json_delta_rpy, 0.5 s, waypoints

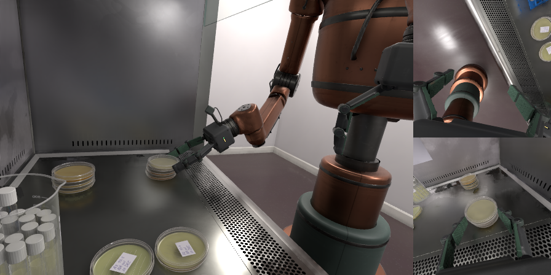R 310 -524 824, 57 -63 -53, -74 -67 0, 85. L 428 -60 973, 0 0 -100, 0 -100 0, 138. Camera 876 -214 1084, -90 -35 -27, -39 92 10

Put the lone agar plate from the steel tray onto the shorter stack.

{"right": {"position": {"x": -12.2, "y": 13.2, "z": 29.6}, "rotation": {"roll": 0.0, "pitch": 0.0, "yaw": 0.4}}, "left": {"position": {"x": -0.3, "y": 0.6, "z": 0.5}, "rotation": {"roll": -0.1, "pitch": 0.0, "yaw": 0.0}}}
